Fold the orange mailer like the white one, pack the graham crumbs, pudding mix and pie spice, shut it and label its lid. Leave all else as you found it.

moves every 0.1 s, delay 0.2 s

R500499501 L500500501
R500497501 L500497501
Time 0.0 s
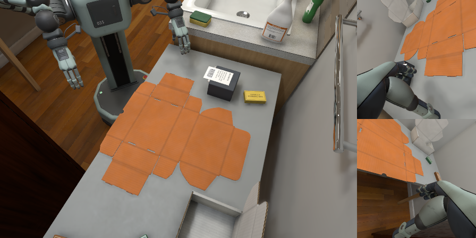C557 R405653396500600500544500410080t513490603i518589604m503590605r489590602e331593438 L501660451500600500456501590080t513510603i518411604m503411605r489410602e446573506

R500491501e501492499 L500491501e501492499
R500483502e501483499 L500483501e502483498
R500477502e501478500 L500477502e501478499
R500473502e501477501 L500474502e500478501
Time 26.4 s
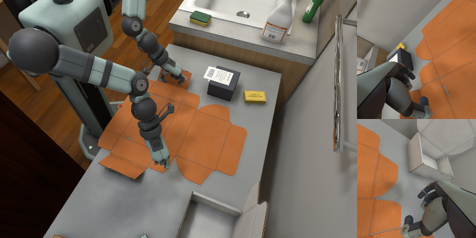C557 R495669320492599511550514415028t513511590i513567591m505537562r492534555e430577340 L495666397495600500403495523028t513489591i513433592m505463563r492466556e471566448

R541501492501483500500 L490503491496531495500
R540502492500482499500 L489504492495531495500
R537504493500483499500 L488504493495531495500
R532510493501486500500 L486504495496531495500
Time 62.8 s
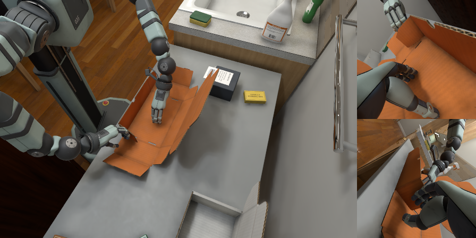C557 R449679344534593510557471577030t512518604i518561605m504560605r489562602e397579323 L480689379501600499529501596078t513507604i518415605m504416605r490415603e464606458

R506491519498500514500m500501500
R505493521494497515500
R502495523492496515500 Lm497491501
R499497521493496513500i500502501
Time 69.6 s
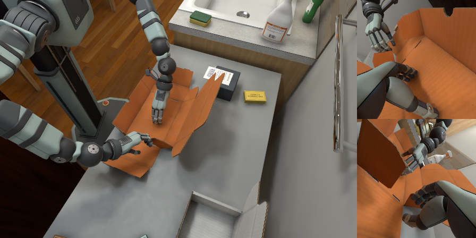C557 R466675332541591507563467571031t512518604i518562606m503561605r489562602e394584321 L480689379501600499528501596079t512507604i518415605m504415606r490415603e464606458

hold
hold
R500498499
R495487498500499501500e506485505
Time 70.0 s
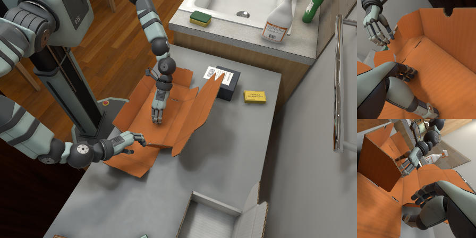C557 R464673332541591507563466570031t512518604i518562606m503561605r489562602e394582322 L480689379501600499529501596079t512507604i518415605m503414605r490415603e463606458

R490477497501497501500e512478508
R490482492504491502500e510492504
R491494486506486503500e501515495
R491502480507485503500
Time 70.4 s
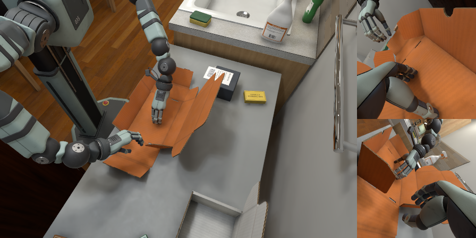C557 R461667331539591510561466572031t512518604i518562606m503561605r489562602e398576324 L480689379501600499529501596079t512507604i518415605m503414605r490415603e463606458

R491503479507485504500
R491503481506485504500
R492503483505486503500 Lm499503501
R493503485504488503500
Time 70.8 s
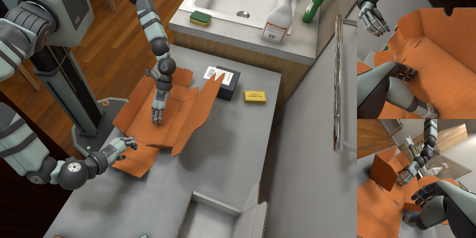C557 R457667323530591528545461581031t512518604i518562606m503561605r489562602e395590320 L480689379501600499528501596079t512507604i518415605m503415605r490415603e463606458

R493502486504489503500
R494500487504490502500
R495501488504491502500
R496506490504491502500 Lm500503503
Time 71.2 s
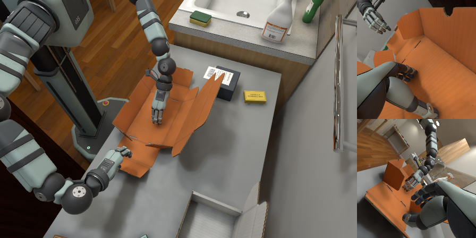C557 R453669315519590539530457585031t512518604i518562606m503561605r489562602e395601319 L480689379501600499529500596079t512507604i518415605m503414604r490415603e463606458

R496511492503492502500 Lt501500500
R499519499502495501500
R502526508
R505526514
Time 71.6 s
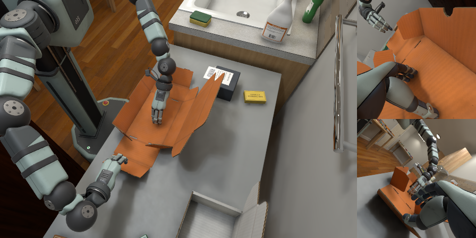C557 R451672312512589545522454586031t512518604i518562606m503561605r489562602e404609321 L481689379501600499528500596079t513506604i518415605m504414605r490415603e463606458

R506522517
R505513514500500500500
R502504506
Lm499504503
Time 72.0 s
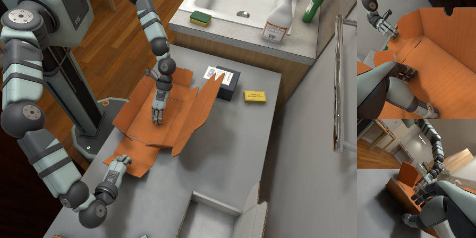C557 R454683318512588546522453586031t512518604i518562606m503561605r489562602e406613322 L481689379501600499528501596079t513506604i518415605m504414605r490415603e464606458

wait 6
Rt500502500i500496500m500497500r500497500
R500499501t500504500i500494500m500495500r500495500 Lm499503502
Ri500494500
Rt500503501i500494500m500495500r500495500
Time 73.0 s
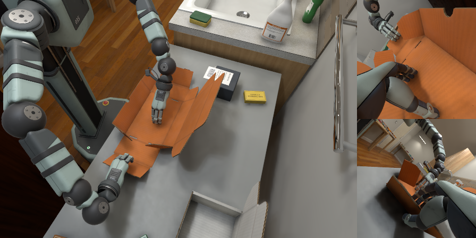C557 R454683318512588546522453586026t512519604i518558606m503559605r489559602e406613322 L480689379501600499529501596079t513506604i518415605m503415605r490415603e464606458

Rt500503501i500494500m500495500r500495500
Rt500504500i500494500m500495500r500495500
Rt500505500i500494500m500495500r500495500
Rt500506500i500493500m500495500r500495500
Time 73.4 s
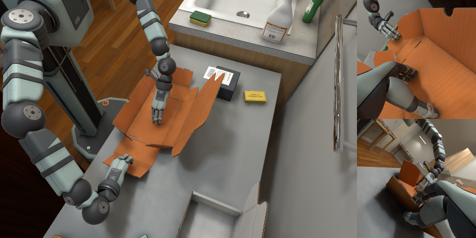C557 R454683318512588546522453586016t512523605i518551606m504553605r489553602e406613322 L480689379501600499529501596079t513506604i518415605m503415605r490415603e464606458

Rt500505500i500493500m500495500r500495500 Lm499503501
Rt500506500i500494499m500495500r500495500
Ri499497499m500495500r501495500
Rt500502500i499497499r501495500
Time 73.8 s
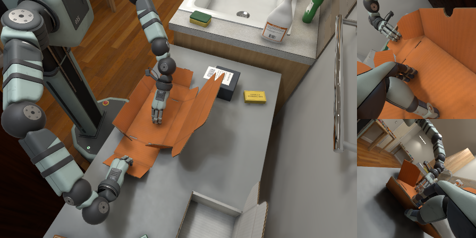C557 R454683318512588546522453586005t513528605i518545606m504547605r489548602e406613322 L480689379501600499529501596079t513506604i518415605m503414605r490415603e463606458

Rt501510496i499490496m500498498r500493500
Rt503521490i499484493m500496496 Lt499500500
R499500500t504529484i498478489m501493495r501494498 Lm500504503
Rt504527486i499479490r502494497
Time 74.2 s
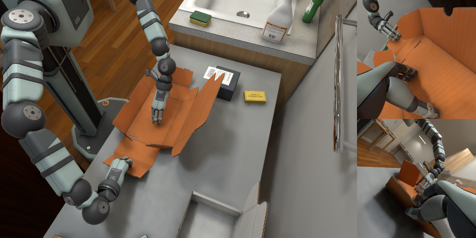C557 R454683318512588546522453585000t513532604i517544606m503544604r489541603e406613322 L480689379501600499529500596079t513507604i518415605m503414604r490415603e463606458

Rm500494497r502493497
Rt503526486r501494497
R499500499
R499499500498501501500
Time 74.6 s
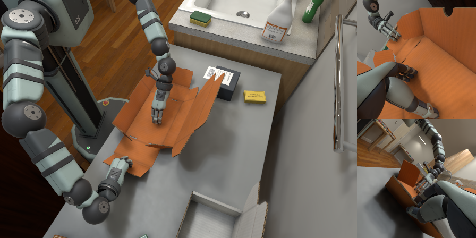C557 R454683319512588546521452585000t513533604i517544606m504543604r490541603e406613322 L480689379501600499528501596079t512506604i518415605m503414605r490415603e463606458

R499499501
R499499501497500501500m501496498
R500498502497500501500 Lm500505502
R500498502497500501500
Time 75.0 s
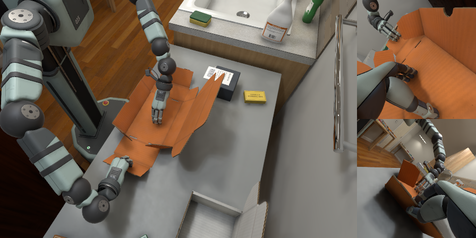C557 R454682319512589544522454586000t513533604i518544606m503543603r489541603e405611322 L480689379501600499528501596079t512507604i518415605m503414605r490415603e463606458

R500495503497500501500
R502487505495500502500 Lm499505503
R503481508494500502500
R504477511494500501500
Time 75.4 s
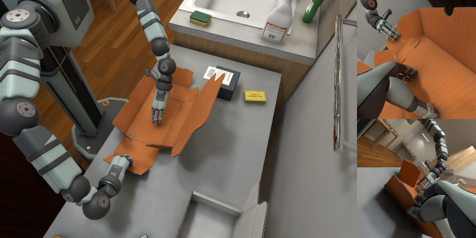C557 R454681320510591541522458588000t513533604i518543606m504543604r489540602e404605321 L480689378501600499528501596079t512507604i518415605m504415605r490415603e463606458

R505477514494500501500t502526487m500496499r502493497
R505477515494500502500
R505479516494501502500e504468506
R506481518494501502500e506469508
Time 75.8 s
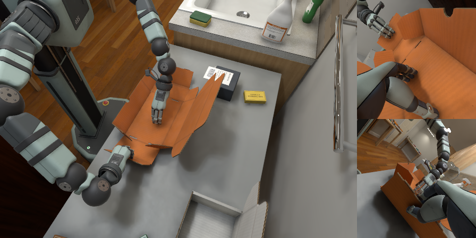C557 R457670326508595531523468592000t513533603i518543606m503543604r490541603e403590321 L480689379501600499529501596079t512507604i518415605m503415605r490415603e463606458

R507482519494500502500e507471509
R507485521494500502500
R508487523495500501500t501525488r501492495
R508489523495500501500
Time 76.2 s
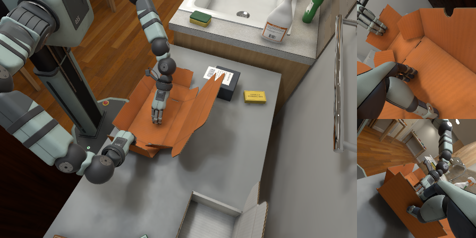C557 R460663333506598521524478594000t513533603i518543606m503543605r490541603e406576325 L480689378501600499529501596079t512507604i518415605m503415605r490415603e464606458

R509492524494500502500 Lm499505502
R509495526495500502500
R509497525495499501500
R505500516
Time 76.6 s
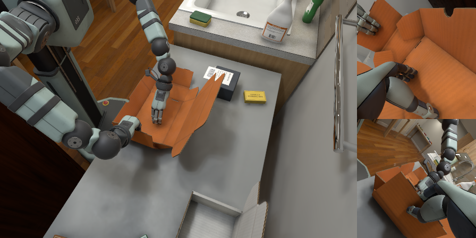C557 R464659343503599512525487596000t513533604i518543606m503542604r489540603e410567331 L480689378501600499529501596079t512507604i518415605m503415605r490415603e463606458

R501501506500500500500
hold
hold
R495505491t500513495i499490496m500499499r501496498
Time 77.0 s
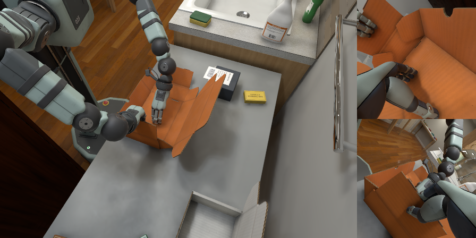C557 R465658347502600509525491596000t513533604i518543606m503542604r489540603e412564333 L480689379501600499529501596079t512507604i518415605m503415605r490415603e463606458

R491507480t500499500i500499500m500499500r500499500 Lm500504502
R489509476i500501500m500501500r500501500
R489510476
R491511478t500501500i500501500m500502500r500502500
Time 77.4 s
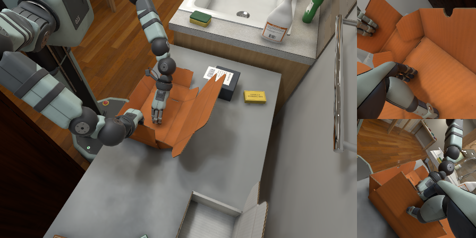C557 R462660340503600509525490596001t513530604i518544606m503543605r489541603e410567331 L480689379501600499529501596079t512507604i518415605m503414605r490415603e463606458

R492510481t500501500i500504501m500502500r500502500
R493501484501500500500t500497499i500507500m500506500r500505500
R495488487t500492499i500515498m500510500r500511500
R496475490502500499500t500489500i500515499m500512501r500514500
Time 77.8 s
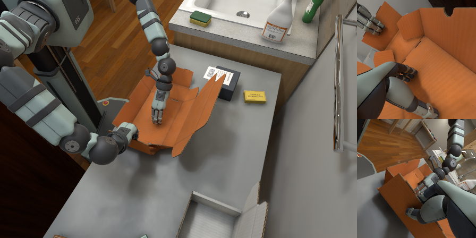C557 R459663331503599511525489596004t513529604i517546606m503546604r489543603e409571329 L480689379501600499528501596079t512507604i518415605m503415605r490415603e463606458

R497469492503500499500t500488501i500514500m500512501r500515500
R498479496t500488501i500510501m500512501r500514500
R500493499t500488500i500509500m500512500
Rt500488500i500510500m500512500r500510500
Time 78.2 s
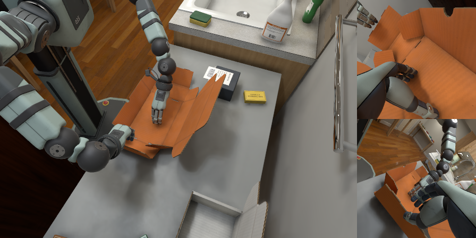C557 R457653328504599514525486596033t512516605i517562606m503561605r489561603e404568329 L480689379501600499528501596079t512507604i518415605m503414605r490415603e463606458

Rt500488500i500511500m500511500r500512500
Rt500492500i500508500m500508500r500511499
Rt500497500
hold
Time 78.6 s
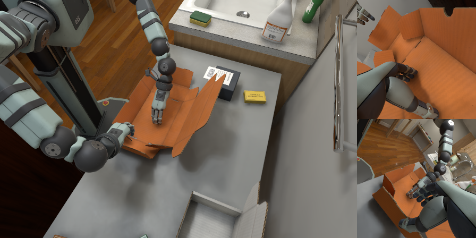C557 R457652328504599514525486596057t512503605i517573606m503573606r489573603e404568329 L480689379501600499528501596079t512507604i518415605m503414605r490415603e463606458

R504498510499501500500t500497500i500504500m500504500r500504500 L498498505t500495500i500504500m500505501r500502500
R512494527497504501500t500494500i500507500m500507500r500507500 L498476505t500492500i500508500m500508500r500506500
R518493541495506502500t500492500i500508500m500509500r500507500 L499455502t500489500i500510500m500510499r500509500
R519495548494506502500m500506500r500505500e510483514 L498446503t500489500i500510500m500510499r500510500
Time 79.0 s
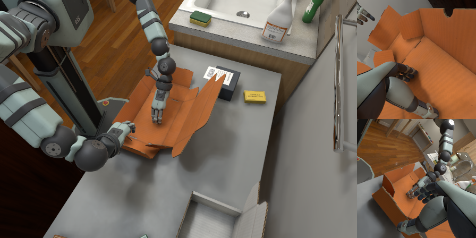C557 R459652330503599513526487596065t512500605i517578606m503578606r489579602e404564331 L480687379500600502528498596074t512504604i518417605m503417606r490416603e464601459

R520497550495506502500 L495452509500500499500t500489500i500510500m500510500r500511500
R521499549495507502500 L491464518500500498500t500489500i500511500m500511500r500511500
R521502547494507501500 L486479530499500497500t500495500i500510500m500511500r500511500
R520504546494507501500 L481492541499500497500t500496500i500505500m500505500r500505500
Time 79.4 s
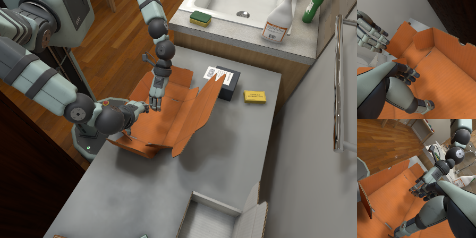C557 R470651353500600503537497593079t512493604i518585606m503585606r489585602e410557338 L479665383502600503528496596044t512489604i518432605m503432605r490430603e465584465

R516513537496506501500 L478499547499500496500t500497500i500504500m500504500r500505500
R509528523 L477501550499499496500t500497500i500502500
R503541510500501500500 L476502548499500496500t501496500i500503500
R500549503 L476502548499500496500t501485497i499509498m500505499e502489539
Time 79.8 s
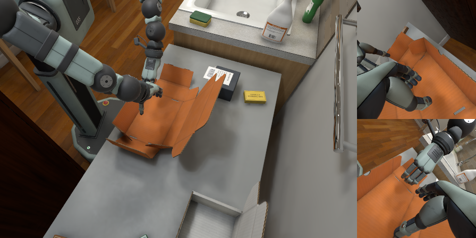C557 R477658369498600497544504590079t512493604i518585606m503585606r489585602e420557343 L470663403509600501527497596033t512485604i518439605m503438605r490438603e468573483

R499552500 L476502548499500496500t500499500i500499500m500500501e501492539
R499552500 L477502549499500496500i500497500m500499500
R499539501 L480508541498500493500
R499518501 L486518527498499489500m500499500
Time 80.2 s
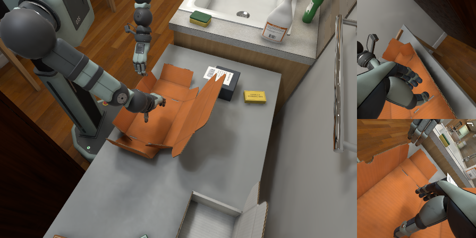C557 R477677369498600497545503589079t512493604i518585606m503585606r489585602e432572341 L462664421514599499526497596024t513478604i517442605m503440605r490439603e468568500

R499503500 L493527513497499486500
L496534504497499483500
L500539500497499484500
L505542499497500488500e513554497
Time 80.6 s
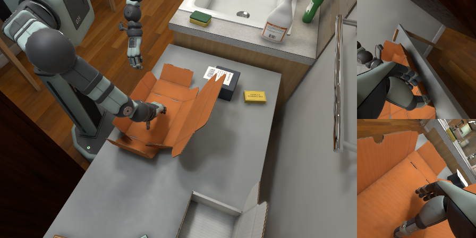C557 R477685369498600497545503589079t512493604i518585606m503585606r489585602e434576341 L457673431532595495525496597031t512482604i518439605m503439605r490439603e471577500

L506534500498500493500e508544502
L502515501e503519502
L499502501500500499500e500504499
L499499500
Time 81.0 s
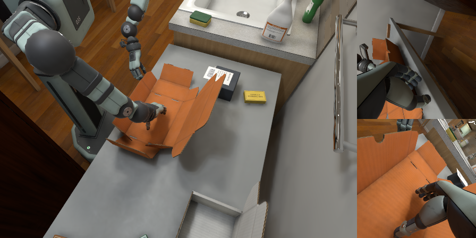C557 R477685369498600497545503589079t512493604i518585606m503585606r489585602e434576341 L460688430546589493524496597031t512482604i518439605m503439605r490439603e475593500

hold
hold
hold
L500499501
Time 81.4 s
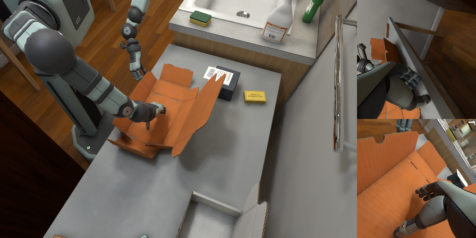C557 R477685369499600497545503589079t512493604i518585606m503585606r489585602e434576340 L460688430546588493523495597031t512482604i518439605m503439605r490439603e475593499

hold
hold
hold
R499504501
R499509501
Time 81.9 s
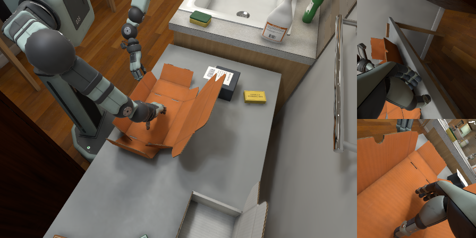C557 R477685369498600497545503589079t512493604i518585606m503585606r489585602e434576340 L460688430546588493523496597031t512482604i518439605m503439605r490439603e475593499

R499510501
R499509501
R499507500
hold
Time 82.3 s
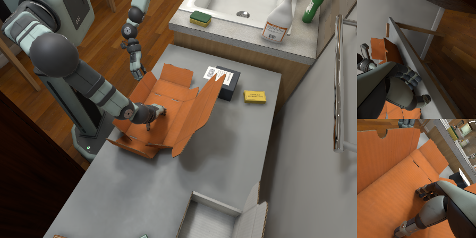C557 R477688370499600498544502590078t512493604i518585606m503584605r489585602e435579340 L460688430546588493523496597031t512482604i518439605m503439605r490439603e475593499

Rm500503501
R498506500
R497506499i500501500 L499500500
R493506496m499504501 L495500497
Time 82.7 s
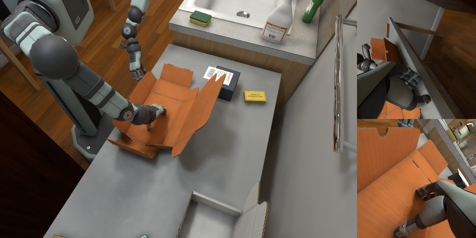C557 R477688370500600499544501590078t512493604i518585606m504583604r489585602e435580340 L460688430546588493523496597031t512482604i518439605m503439605r490439603e475593499

R488506492m499504501 L490499493
R485505490m500502502 L488499491
R484505490 L487500491
R483505489t500504501m502494502 L487499491
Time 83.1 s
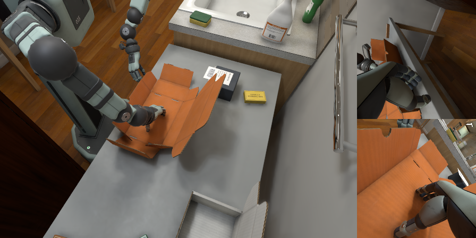C557 R475689368501600499545500589080t512493604i517586605m501591604r489585602e433579338 L457688428546588493523496597031t512482604i518439605m503439605r490439603e475594495

R483505489t500510502i500496501m502490502 L487499491
R484504489t501517503i500492502m502487502 L488500491
R485504489t501517502i500491502 L488500491500499500500
R484505489 L488499492
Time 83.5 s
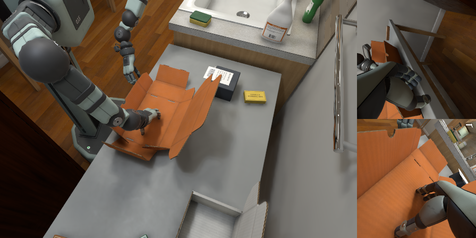C557 R470689364501600499545500589078t511498605i517584606m502594604r489585602e430578336 L452688424546588493523496597031t512482604i518439605m503439605r490439603e474595488

R484506490e494502495 L489499492e498504489
R487507493t504501501 L492500495
Rt504496500i500503499
R495507497499500502500t503492499i500505499m500498500
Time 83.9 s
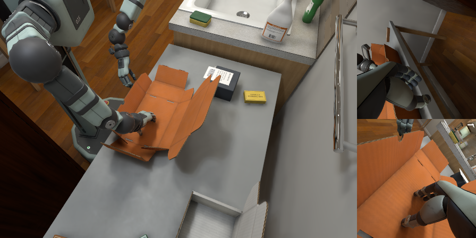C557 R465688360500600498544502590055t509512607i517576608m503585605r489585602e427577334 L447688420546588493523496597031t512482604i518439605m503439605r490439603e474596482

Rt503491499
Rt503489499i501506498m500499500
R496504498t502490499 L500499500
R496501499t501493499i501505499
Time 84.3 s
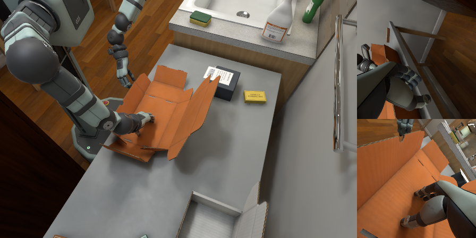C557 R465688360500600498544502590063t512506606i517578607m503586604r489585602e426578334 L447688420546588493523496597031t512482604i518439605m503439605r490439603e474596482

Rt500494499i501505499m500497501
hold
R498501500t500495499i501505498
R498501500
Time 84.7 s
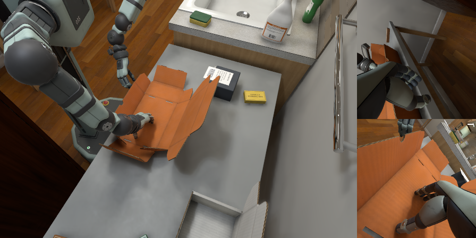C557 R465688359499600498544502590076t513497605i518583606m503587604r489585602e426577334 L447688420546588493523496597031t512482604i518439605m503439605r490439603e474596482

Ri500504498
Rm500497501 L498500500
R498502500i500505498 L498500499
R495503496i500505497m500496501 L498500498
R492503492i500505497 L497500498
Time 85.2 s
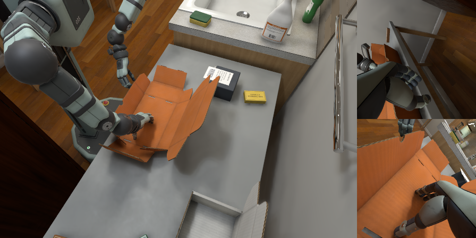C557 R465688359499600498544502590079t513493604i518583606m503586605r489585602e426577334 L447688420546588493523496597031t512482604i518439605m503439605r490439603e473596482

R490502490i500505497m501495502 L497499498
R489502490i500503498m501494502 L497499498
R489502490i500501500m501493502 L498500498
R489502490 L498500499
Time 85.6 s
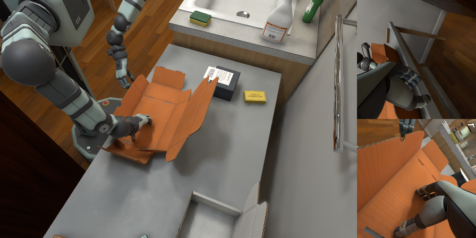C557 R462688356500600498544502590080t513493604i517585606m503589605r489585602e424577333 L446688418546588493523495597031t512482604i518439605m503439605r490439603e473596480

R490503490i500501500m501492501 L497499499
R491503491m500491501 L497499499
R493503493m500491501 L498500499
hold
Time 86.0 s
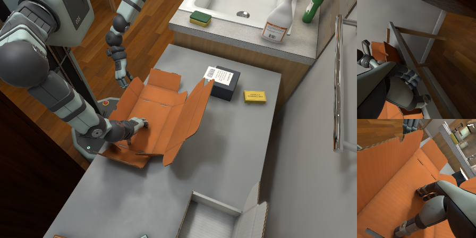C557 R459688353500600498544502590080t513493604i517585605m504587605r489585602e421577331 L445688418546588493523496597031t512482604i518439605m503439605r490439603e473596479

Rm500491501
hold
R497501499
R499497500 L499499502500499500500
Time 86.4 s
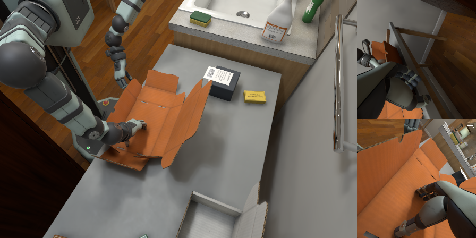C557 R458688352500600498544502590079t513493604i517585605m503584605r489585602e421577331 L445688417546588493523496597031t512482604i518439605m503439605r490439603e473597479

R503492504498499501500 L498498502500498500500
R509493512499497501500m500501500 L497498503500498500500
R514497517499496500500m500505499 L497498504500498500500
R515502517499496500500m500506499 L497499503500498500500
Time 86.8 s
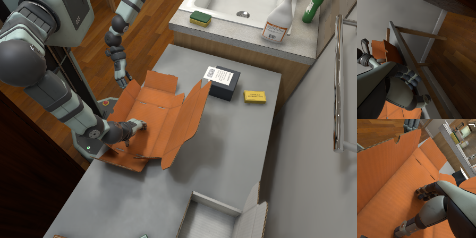C557 R459687352499600497543503590076t513493604i517585605m503578606r489585602e423575333 L445688418546588494521495598031t512482604i518439605m503439605r490439603e473596478

R512505514500497500500 L498499503500498499500
R506510508 L497499502500498499500
R501512503m500501500 L496498502500498500500
R498511500m499503501
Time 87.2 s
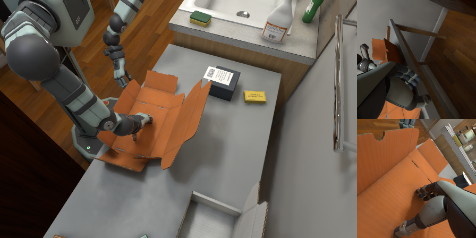C557 R466688359499600497538503592078t513493604i517585605m504582604r489585602e428577336 L444687419547588496518495598031t512482604i518439605m503439605r490439603e472596476

Rm499504502
Ri501500500m500505502
hold
Ri501500499m499507503
